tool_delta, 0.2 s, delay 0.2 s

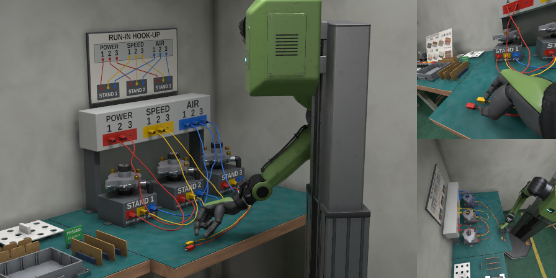R -24 693 1879, -45 70 -56, -78 -1 62, 8, tips 15 31 124, 16 63 125, 6 44 74, -10 40 66. Base. Camera 733, 0 21 98, 100 1 0

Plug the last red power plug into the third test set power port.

R490497508500499501499t500500500i500500500m500500500r500500500 B500500500
